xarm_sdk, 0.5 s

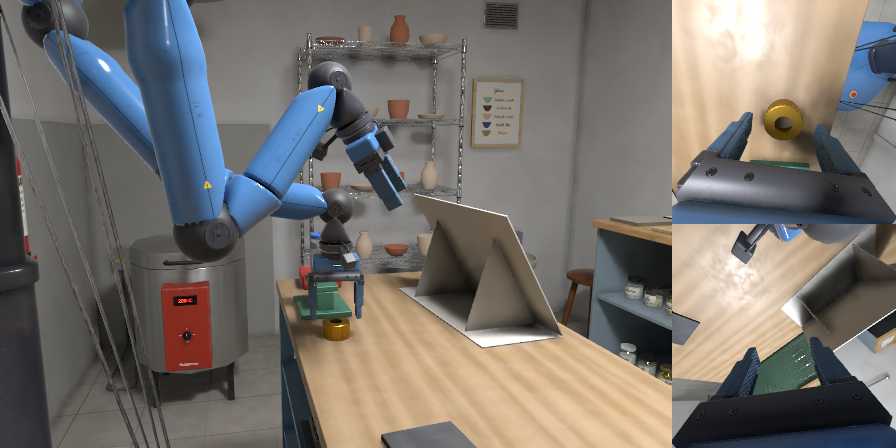R 452 -329 315, 46 -28 -84, 81 52 27, 70. L 450 -177 53, 0 0 -100, -77 63 0, 84. Base. Camera -271 -897 414, 70 70 -17, 70 -71 -1
right.set_servo_cartesian([452.2, -329.0, 315.2, 162.1, 27.8, 114.4])
right.set_gripper_position(637)
left.set_servo_cartesian([450.3, -177.5, 53.2, 179.8, 0.0, -129.3])
left.set_gripper_position(762)
base.move(0.0, 0.0, 0.0)

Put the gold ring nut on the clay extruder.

right.set_servo_cartesian([452.2, -329.2, 315.1, 162.1, 27.8, 114.4])
left.set_servo_cartesian([450.2, -178.0, 42.4, 180.0, 0.0, -129.3])
